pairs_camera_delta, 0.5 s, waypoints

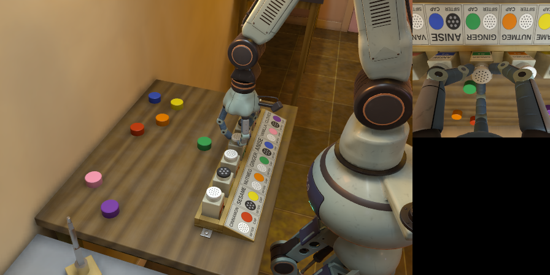R 86 -3 1035, -3 80 60, -74 39 -55, 28, tips 0 -21 146, 20 11 146, -19 11 145. Base. Camera 1570, 4 -79 -61

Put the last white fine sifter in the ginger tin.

position x=+1 y=-8 z=-7 rotation rx=+0.0 ry=+0.1 rz=-0.1 grip=+23 thumb thumb_x=+0 thumb_y=-13 thumb_z=+0 index index_x=+11 index_y=+6 index_z=+0 middle middle_x=-11 middle_y=+7 middle_z=+0 | base forward=+0 left=+0 turn_left=+0.0
